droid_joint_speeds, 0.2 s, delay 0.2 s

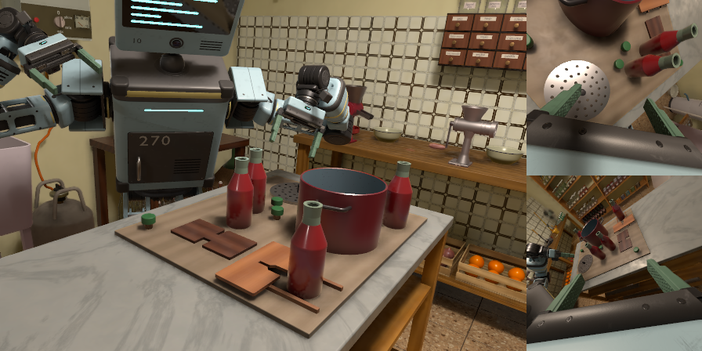R joints 81 65 19 143 -67 89 53, 324 -248 308, 60 63 -50, 51 -78 -38, 110. L joints 74 70 -11 134 -82 92 50, 408 283 155, 35 -39 -85, -18 -92 35, 110. Torso joints 353. Base. Camera 1361 -171 393, -89 35 -30, 35 94 6

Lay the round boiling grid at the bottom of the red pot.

[0.01, 0.01, -0.01, 0.00, 0.00, 0.00, 0.00, 0.00, 0.39, -0.02, -0.61, -0.05, -0.16, 0.25, 0.33, 0.00, -0.002, 0.000, 0.000, 0.00]
